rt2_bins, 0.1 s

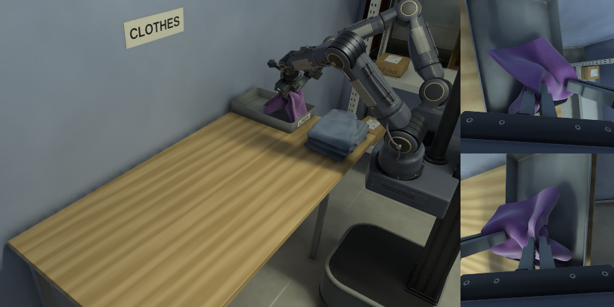R 570 -35 133, 33 46 -82, 11 -88 -45, 6. L 578 49 135, 27 -51 -82, -22 -86 46, 7. Base. Camera -134 1447 842, 48 -68 -55, -80 -59 3

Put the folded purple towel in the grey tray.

0 128 128 127 127 126 128 240 128 128 127 128 128 128 243 128 128 128
